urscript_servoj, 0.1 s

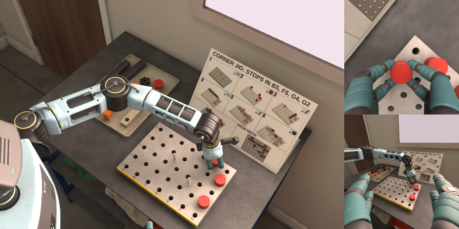R joints 21 36 7 126 -77 72 -117, 439 -129 321, 31 94 -15, 95 -32 -2, 112, tips 19 -66 131, 19 66 131, -19 66 131, -19 -66 131. L joints 88 29 -95 64 -95 73 -60, 637 189 62, 21 -1 -98, -11 -99 -1, 21, tips 19 18 130, 19 -19 130, -19 -15 130, -19 14 130. Torso joints 681. Base. Camera 382 -401 1192, 10 58 -81, 99 -16 0
servoj([0.3685, 0.6351, 0.1257, 2.1968, -1.3408, 1.2553, -2.0407]) # right
rq_move(0) # right
set_thumb([0.019, -0.066, 0.131]) # right
set_index([0.019, 0.066, 0.131]) # right
set_middle([-0.019, 0.066, 0.131]) # right
set_ring([-0.019, -0.066, 0.131]) # right
servoj([1.5435, 0.5046, -1.6603, 1.1196, -1.6661, 1.2822, -1.0395]) # left
rq_move(207) # left
set_thumb([0.019, 0.018, 0.130]) # left
set_index([0.019, -0.019, 0.130]) # left
set_middle([-0.019, -0.015, 0.130]) # left
set_ring([-0.019, 0.014, 0.130]) # left
set_torso([0.681])
set_base([0.000, 0.000, 0.0000])

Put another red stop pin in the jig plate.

servoj([1.5352, 0.5016, -1.6624, 1.1144, -1.6696, 1.2732, -1.0402]) # left
rq_move(240) # left
set_thumb([0.018, 0.004, 0.125]) # left
set_index([0.021, 0.005, 0.119]) # left
set_middle([-0.017, 0.002, 0.123]) # left
set_ring([-0.017, -0.003, 0.123]) # left
